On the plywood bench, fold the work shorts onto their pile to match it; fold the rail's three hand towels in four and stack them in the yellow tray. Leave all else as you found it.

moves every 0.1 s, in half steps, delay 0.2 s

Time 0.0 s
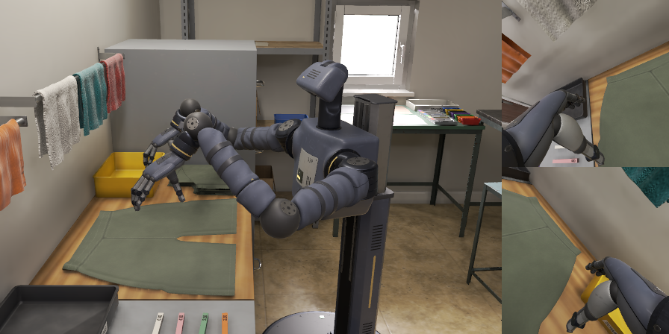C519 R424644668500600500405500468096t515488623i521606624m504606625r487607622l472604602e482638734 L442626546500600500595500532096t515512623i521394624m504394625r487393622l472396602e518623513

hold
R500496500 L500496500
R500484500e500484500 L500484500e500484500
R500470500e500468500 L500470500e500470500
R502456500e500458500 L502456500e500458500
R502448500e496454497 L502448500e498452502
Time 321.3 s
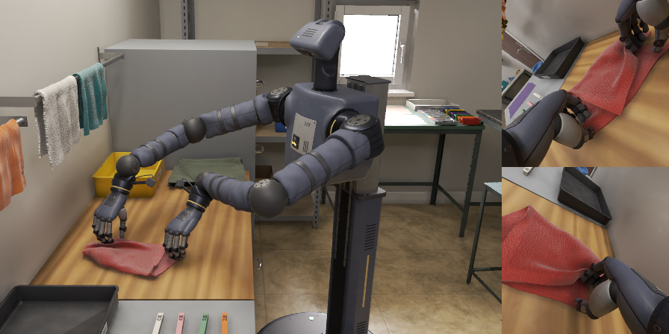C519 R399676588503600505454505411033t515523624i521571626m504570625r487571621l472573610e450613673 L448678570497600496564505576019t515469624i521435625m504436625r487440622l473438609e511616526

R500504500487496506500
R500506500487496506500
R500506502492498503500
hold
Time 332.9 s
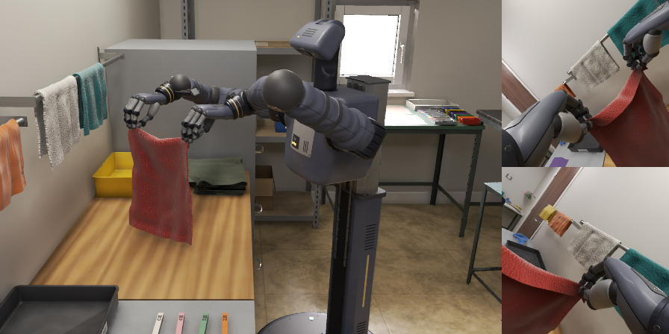C519 R413595610463581455449442437000t517546621i522560625m504559625r487554621l473555610e463595722 L457596580447581474573559535000t517458623i521442626m504445625r487449622l472447609e518551525

R471528460 L472528458
R470524457 L472524458500496500500e509516479
R470522455500498500500 L470522457500494500500e508512483
R470524455 L470522457500494498500
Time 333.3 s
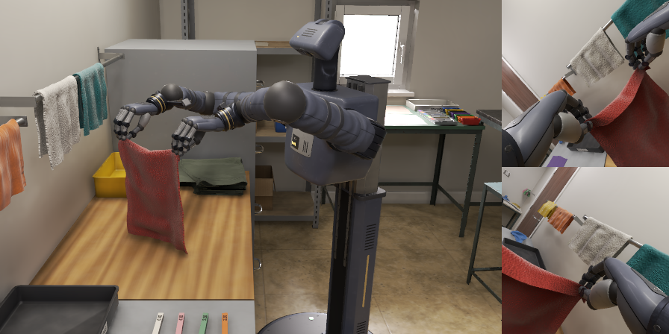C519 R407602602463581455448442437000t517546621i522560625m504559625r487554621l473555610e458599713 L450602571448581473572558537000t517458623i521442626m504445625r487449622l472447609e520556519

R470524457500498500500 L470524457500496498500
R471526460 L471526460500496498500
R473530462502498498500 L473530460502496498500
R475534464502496498500 L475534464502494498500e499518492
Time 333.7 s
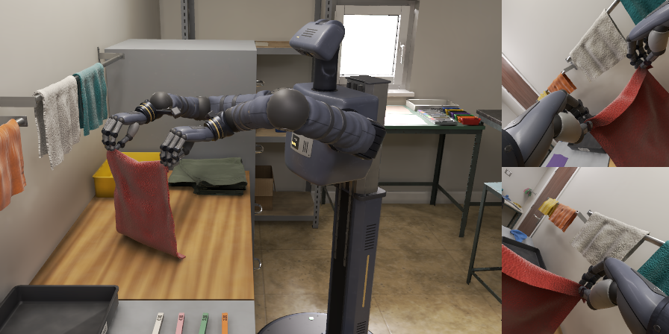C519 R400607592464582455449442436000t517546621i522560625m504559625r487554621l473555610e454602704 L444607561450582472571557540000t516458623i521442626m504445625r487449622l472447609e521560515

R475534464502496500500 L475538464
R474538466502496500500 L474540468500496498500
R474542468502496498500 L476542466500494498500
R476544468e491506464 L478542469502494498500
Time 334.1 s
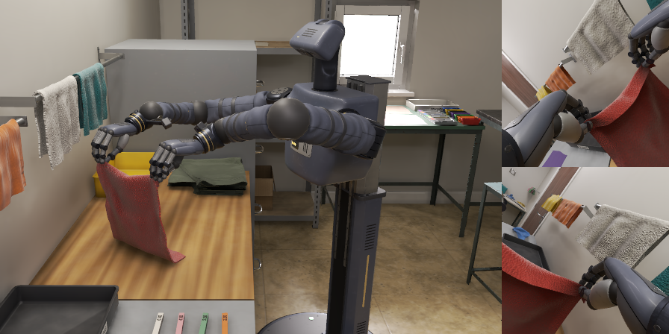C519 R395615585466583456450444433000t517546621i522560625m504559625r487554621l473555610e451604696 L438615554453583471571556543000t516458623i521442626m504445625r487449622l472447609e521565513

R478544469500498498500 L478542469502494498500
R480542471502496498500 L478542469502494498500e494520499
R480542471504496499500 L480544471503496496500
R480544471504498499500 L480546473503496496500
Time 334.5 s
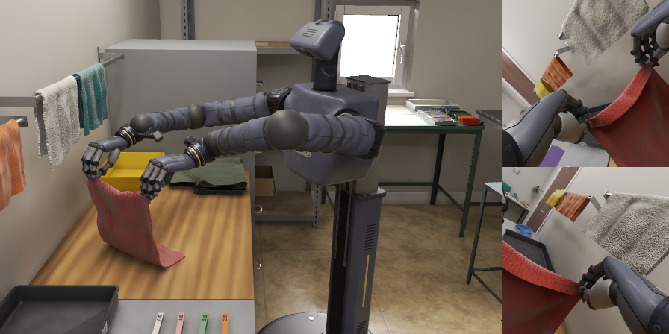C519 R390625578469584456451446431000t517545621i522560625m504559625r487554621l473555610e450605689 L434624547455584470569554548000t516458623i521442626m504445625r487449622l472447609e519570513

R480546471505498497500 L482546473503494496500
R480548473505498497500 L481546475503494496500
R481544475504498499500 L481546475503496496500e494522501
R486538482502498498500 L487540480503496496500e494518503
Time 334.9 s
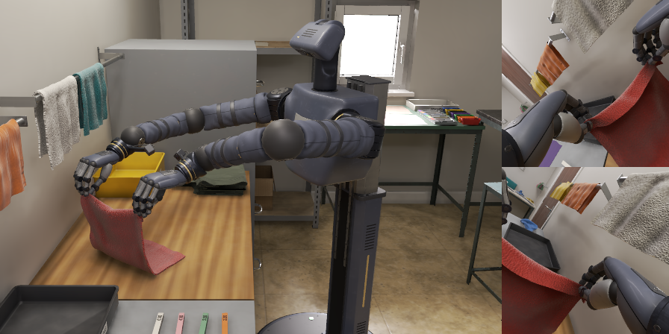C519 R386634572472586458451450429000t517545621i522560625m504559625r487554621l473555610e449607680 L429634541459586470569551551000t516458623i521442625m504445625r487449622l472447609e518576513

R490528486502498498500 L490528486e496514501
R495514493 L495514493
hold
hold
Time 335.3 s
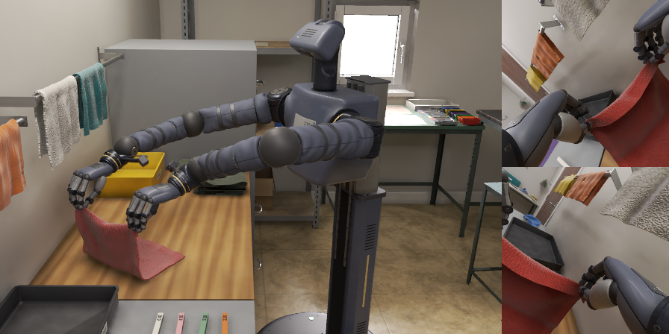C519 R383641569473587459452451427000t517545621i522560625m504559625r487554621l473555610e449608674 L427641538461587470569549553000t516458623i521442625m504445625r487449622l472447609e517580513

hold
hold
hold
R500500500
hold
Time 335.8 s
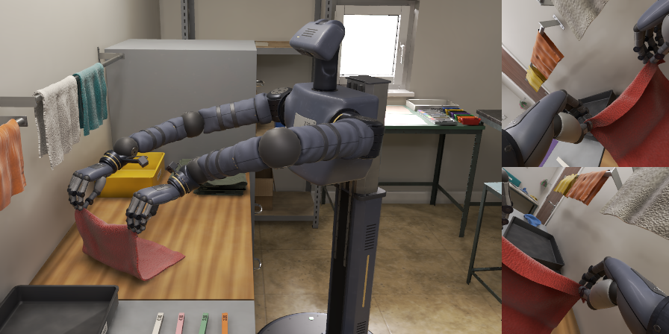C519 R383641569473587459452451427000t517545621i522560625m504559625r487554621l473555610e449608675 L427641538461587470569549553000t516458623i521442625m504445625r487449622l472447609e517580513

R500500500
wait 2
R503506505502500498500 L505506507502498498500
R507512509504498499500 L510512516503496494500
R512520516506496497500 L515520524505494493500
R515526520507496495500 L518524529505492493500
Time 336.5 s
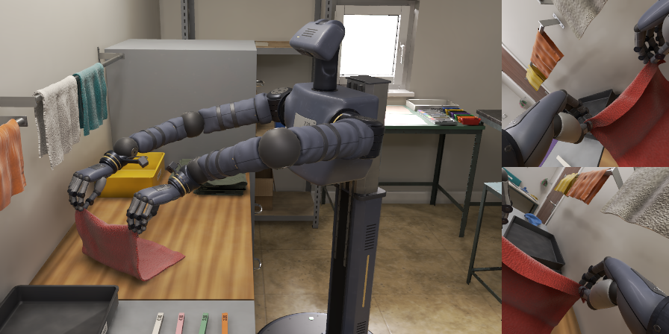C519 R384642569474588460452453426000t517545621i522560625m504559625r487554621l473555610e449608675 L428642539462588471569548554000t516458623i521442625m504445625r487449622l472447609e516580513

R517530523507496493500 L520530529507490493500
R517530523509496495500 L520530529507492493500
R519530523509496495500 L518532529507494493500e486512516
R519532525509498495500 L518532527505494493500
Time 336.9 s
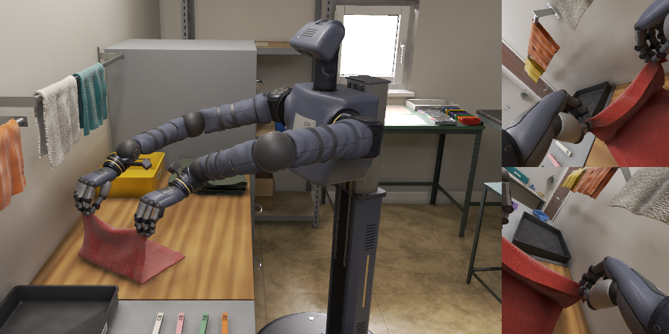C519 R388648574479591465452459422000t517545621i522560625m504559625r487554621l473555610e449609679 L432648545469591473568541561000t516458623i521442625m504445625r487449622l472447609e513584517

R518534527509498495500 L518532527505494493500
R516534527507498495500 L516534527507494493500
R516534527507500495500 L516536527507496493500
R517534525509500495500 L514534526507496493500
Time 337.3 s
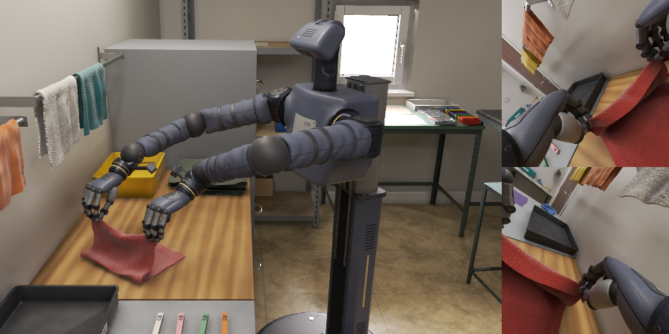C519 R392656580482594470453465419000t517545621i522560625m504559625r487554621l473555610e450611683 L436655551475594476567534566000t516458623i521442625m504445625r487449622l472447609e510588520

R517536525509498495500e502500514 L515536524507494493500e490518515
R517536523509496493500 L515536524507494493500
R515536524509498495500 L515538524507496493500
R515538522509498495500 L515536522507496493500
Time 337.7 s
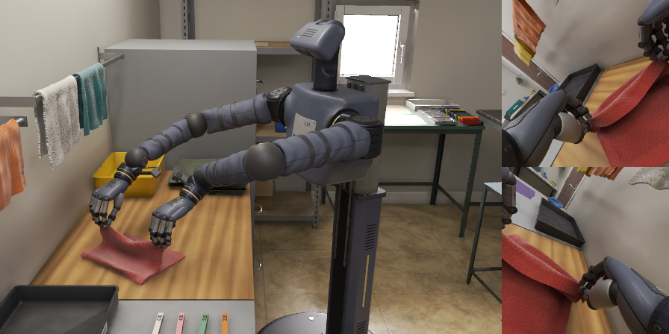C519 R395663585486596476452472417000t517545621i522560625m504559625r487554621l473555610e451611686 L440663557481596480566528570000t516458623i521442625m504445625r487449622l472447609e508592523

R515540520511496493500 L515538520509496491500
R514538518511496493500 L513536520509496493500
R510530516507498495500 L510532516507496495500
R507522511505498497500 L507524511505496497500e494512511
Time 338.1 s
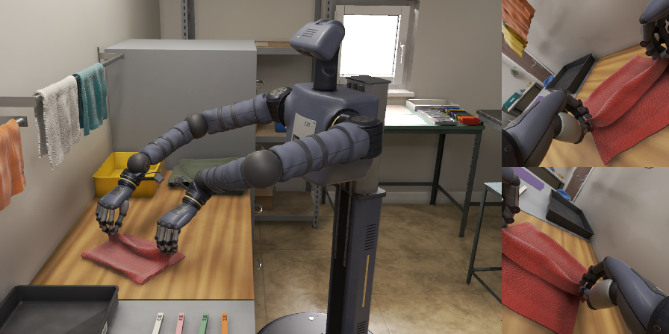C519 R398672590491598483453480414000t517545621i522560625m504559625r487554621l473555610e451613688 L443671562487598485565520573000t516458623i521442625m504445625r487449622l472447609e507598525

R503512506 L503512506503498496500
R502504502502500500500 L502502502
hold
hold
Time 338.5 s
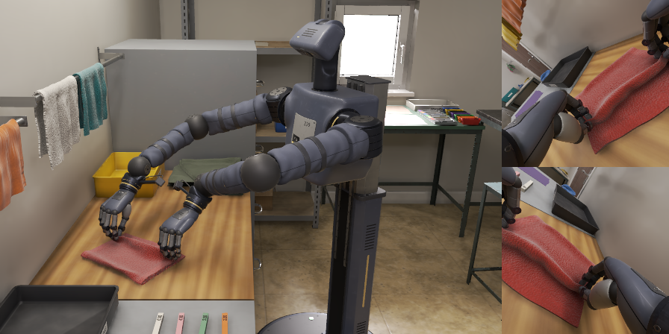C519 R399675592492598485454483413000t517545621i522560625m504559625r487554621l473555610e452614688 L444674563489599487564517575000t516458623i521442625m504445625r487449622l472447609e506599526

hold
hold
R500492498502500498500 L498492498502502498500
R499484496506500497500 L499484496505504497500
R499480494509500495500 L497480495507504495500
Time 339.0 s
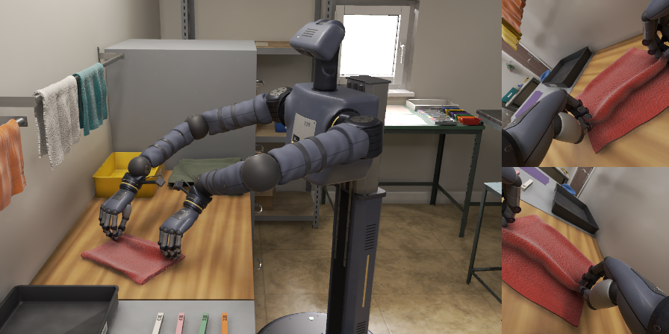C519 R399674592492599485453483413000t517545621i522560625m504559625r487554621l473555610e452613688 L444674563489599487565516574000t516458623i521442625m504445625r487449622l472447609e507599526

R499478494509500495500 L497480495507504493500
R499478496509500495500 L497480495507504495500
R496480497506500497500 L497480495507502495500
R498488498504500499500
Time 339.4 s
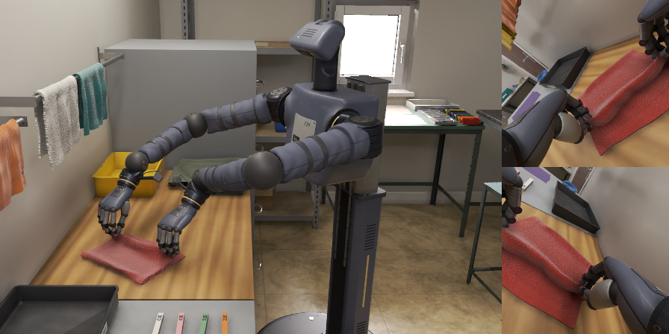C519 R399670591495599491453490412000t517545621i522560625m504559625r487554621l473555610e450610685 L443670563493599492568510573000t516458623i521442625m504445625r487449622l472447609e508596523

R500496500
hold
hold
hold
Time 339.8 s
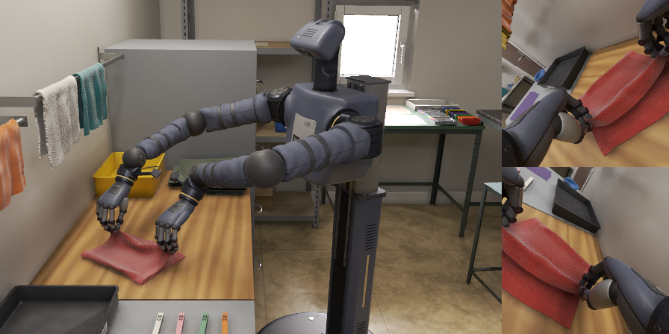C519 R399668591496600494453493412000t517545621i522560625m504559625r487554621l473555610e450609684 L443668562495600495568507573000t516458623i521442625m504445625r487449622l472447609e509595522

hold
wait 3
R497486495 L499486496t503476489i499517494
R493474493t501520490m500492497 L497474494t501485494i499511496m501504498r500497500l500497500
R495476493t500513494i499487496m500494498r500501500l500502500 L497476494t499499500i499503499m501499500r500493500l499494500
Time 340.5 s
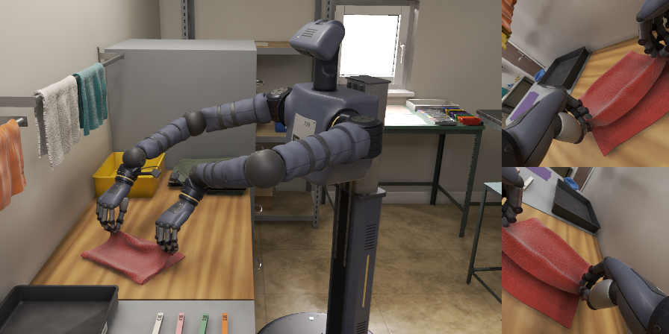C519 R399668591496600494453493412000t517545621i522560625m504559625r487554621l473555610e450609684 L443668562495600495568507573000t516458623i521442625m504445625r487449622l472447609e509595522

R498488498t499498500i499496498m500499499r500505500l500506500 L499488496t498507501i498498499m500495500r500492499l500493500
R500494500500500498500t498488503i499501500m500503500r500508500l499508500 L498494498500502500500t499510501i499495500m500493500r500491500l500493500
R500496500t498487503i499502500l500506500 L500496500t499511501l501494500e498488502
Rt498487503m500503501e498492500 Lt500505500m500498500e498492502
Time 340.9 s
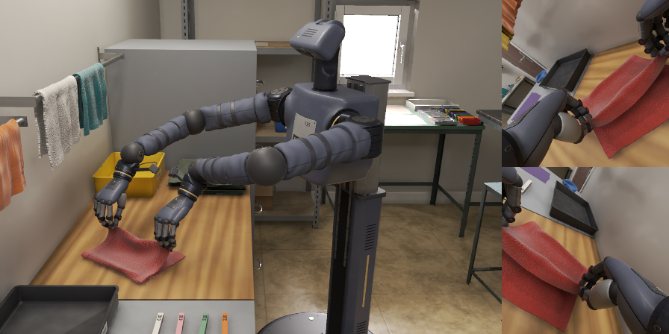C519 R398664590497600494453493412001t517543622i521560625m504559625r487557621l473559610e449608683 L442664561495600495568507573006t515462624i521442625m504442625r487442621l472441609e510593521

Rt499493500i500504500m500503500r500504500l500504500 Lt500504500i500497500m500497500r500496500l500495500
Rt500497500m500503500 Lt500501500m500498500
R502502502
L500500502
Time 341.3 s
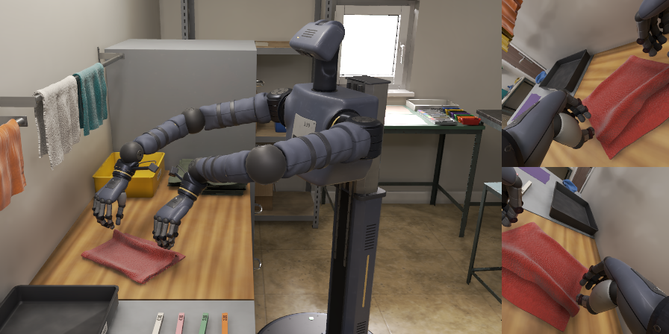C519 R398664590497600494453493412018t515530625i521563625m504563625r487563621l473565610e449606683 L442664561495600495569507572019t515470624i521437625m504437625r487436622l473434609e509592521

Rt500497500i500503500m500503500r500503500l500503500 Lt500503500i500497500m500497500r500497500l500497500
hold
R502498500 L502498500
Rr500501500
